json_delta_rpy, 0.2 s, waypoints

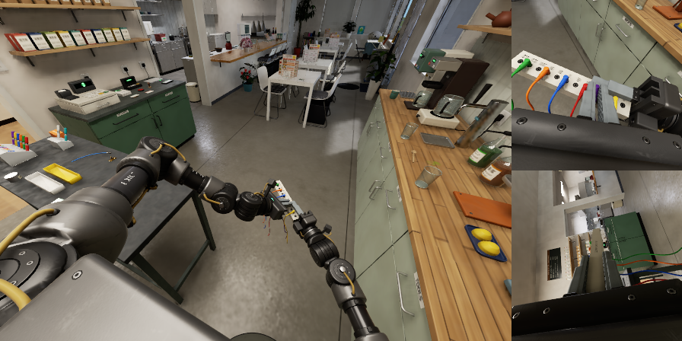R 617 81 117, 71 71 0, 0 0 -100, 19. L 592 101 155, 71 -49 -50, -56 -83 1, 6. Head 24 41. Camera 127 35 726, 69 31 -66, 41 -91 0

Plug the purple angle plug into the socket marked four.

{"right": {"position": {"x": -0.3, "y": 0.0, "z": 2.1}, "rotation": {"roll": 0.5, "pitch": -0.3, "yaw": 0.0}, "grip": 0.00}, "left": {"position": {"x": -1.2, "y": 0.6, "z": -7.1}, "rotation": {"roll": 0.3, "pitch": 0.1, "yaw": 0.0}, "grip": 0.00}}
